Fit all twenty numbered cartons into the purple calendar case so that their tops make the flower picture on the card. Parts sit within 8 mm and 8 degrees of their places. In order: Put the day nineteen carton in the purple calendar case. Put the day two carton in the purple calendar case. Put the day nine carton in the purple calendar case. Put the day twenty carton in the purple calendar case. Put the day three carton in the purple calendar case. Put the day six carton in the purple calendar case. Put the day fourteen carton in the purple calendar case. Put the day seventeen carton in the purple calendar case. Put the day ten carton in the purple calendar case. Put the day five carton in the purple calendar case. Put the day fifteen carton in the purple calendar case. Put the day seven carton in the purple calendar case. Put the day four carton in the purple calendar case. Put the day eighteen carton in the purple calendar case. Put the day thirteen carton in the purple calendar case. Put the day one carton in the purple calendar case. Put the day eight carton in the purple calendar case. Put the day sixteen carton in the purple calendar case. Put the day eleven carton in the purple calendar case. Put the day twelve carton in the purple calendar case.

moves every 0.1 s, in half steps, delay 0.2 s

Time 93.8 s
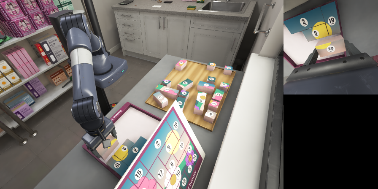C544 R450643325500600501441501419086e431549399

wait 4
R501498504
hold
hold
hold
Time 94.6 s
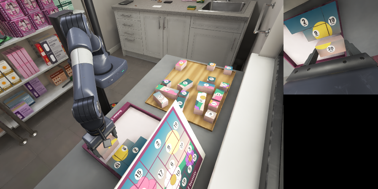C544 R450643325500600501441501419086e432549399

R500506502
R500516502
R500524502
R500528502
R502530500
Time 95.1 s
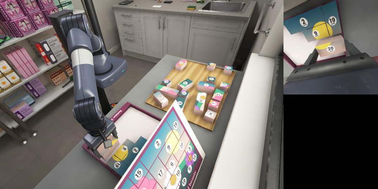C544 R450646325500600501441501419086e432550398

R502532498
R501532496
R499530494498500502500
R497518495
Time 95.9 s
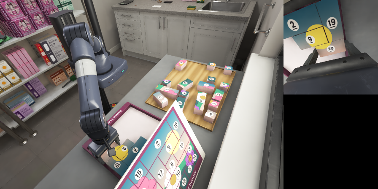C544 R450656324500600501441500419086e433556395

R500500502500500500507
hold
hold
hold
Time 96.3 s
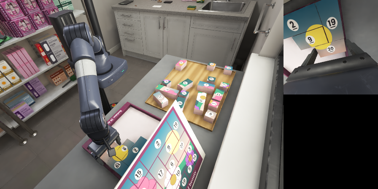C544 R450656324500600501441501419093e433556395

hold
R500478502
R503458507500498500500
R522452524502488502500
R547462545501476504460
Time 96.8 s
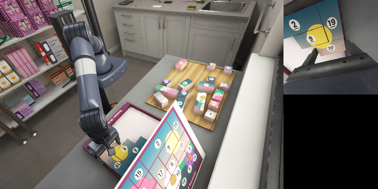C544 R451651325500600501442500418093e433553397

R573472563503462507460
R591482574505452507460
R601488576505444509465
R601492576503440509500
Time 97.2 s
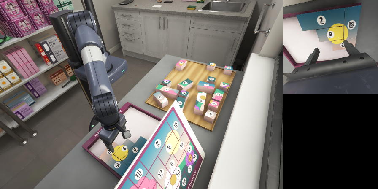C544 R468646338494600502470501405070e441546404

R601494572501440508500
R602496570500438510500
R603498572500434512500
R602498568498432510500
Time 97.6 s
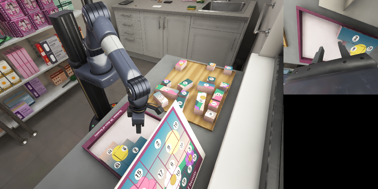C544 R488645352487599499510501401049e454544413

R604498568496430510500
R602500566494432509500
R604500566492430509500
R605498564493428507500
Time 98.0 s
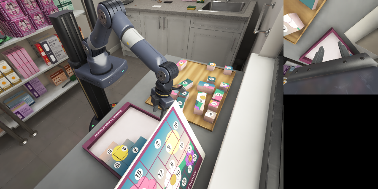C544 R511645366482598489558501419049e467545423

R603498562491428507500
R605500562491428505500
R605502562489430502500
R609500563489428502500
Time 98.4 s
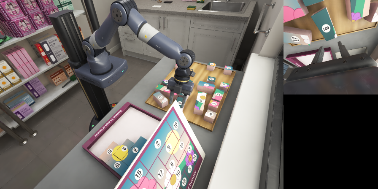C544 R534645380487596474592502461049e478548434

R609502563488428500500
R612502559488428498500
R614502560490430496500
R614502558491432494500
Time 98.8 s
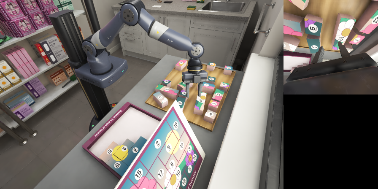C544 R559646393504593463599502515049e486553443

R614504558491434494500
R618504559491436492500
R616506556493440493500
R607506549495448491500
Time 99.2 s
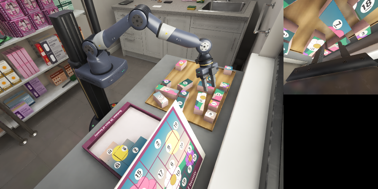C544 R585647406525590464579502561049e494563449

R587508539497460493500
R556506526499474494500
R528502513
hold
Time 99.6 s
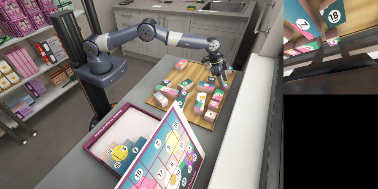C544 R604649415539588472557501582049e500580451

hold
R498496498500500500500
R498498500
hold
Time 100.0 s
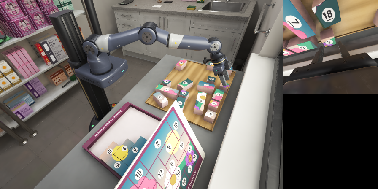C544 R605649415540588473556501583049e501582451

hold
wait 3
R494496497
hold
R494496497
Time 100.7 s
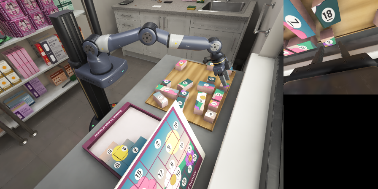C544 R605649415540588473556501583049e501582451

hold
hold
R498506502500500498500
R498516502499498496500
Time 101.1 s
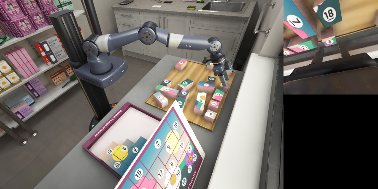C544 R605649415540588473556501583049e500581451

R498530500
R498536500
R498526500
hold
